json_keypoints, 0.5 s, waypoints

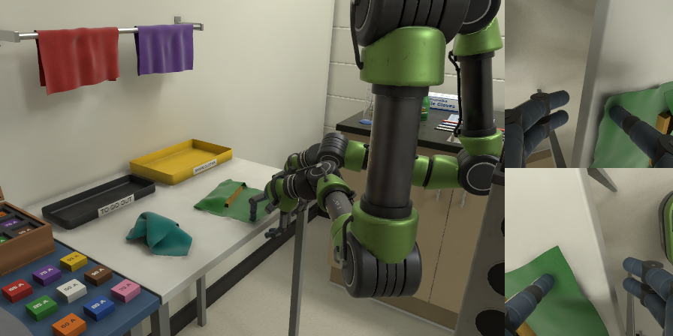R 451 -165 1, 32 0 -95, -93 18 -31, 71, tips 0 -45 146, 12 44 147, -12 43 147. L 432 -12 1, 47 0 -88, 88 7 47, 42, tips 0 30 145, 12 -29 147, -12 -29 147. Base. Camera -88 822 549, 52 -77 -37, -83 -56 2
{"right": {"points": [412.3, -165.3, 115.0, 493.3, -173.5, 15.7, 408.0, -157.5, -13.1], "thumb": [0.0, -45.1, 145.6], "index": [11.5, 43.5, 146.7], "middle": [-11.5, 43.3, 146.6]}, "left": {"points": [376.2, -12.2, 106.6, 459.5, -10.5, 14.9, 405.3, -14.5, -13.8], "thumb": [0.0, 29.9, 145.4], "index": [11.5, -28.7, 146.8], "middle": [-11.5, -28.7, 146.8]}, "base": [0.0, 0.0, 0.000]}

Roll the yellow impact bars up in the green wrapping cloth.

{"right": {"points": [394.3, -166.5, 109.4, 476.6, -173.3, 14.0, 405.7, -159.6, -16.1], "thumb": [0.0, -39.5, 145.5], "index": [11.5, 36.6, 146.7], "middle": [-11.5, 36.3, 146.6]}, "left": {"points": [375.1, -12.2, 104.7, 457.3, -10.7, 12.7, 407.0, -14.5, -14.5], "thumb": [0.0, 26.7, 145.4], "index": [11.5, -27.7, 146.9], "middle": [-11.5, -28.5, 146.6]}, "base": [-0.2, 0.0, 0.000]}
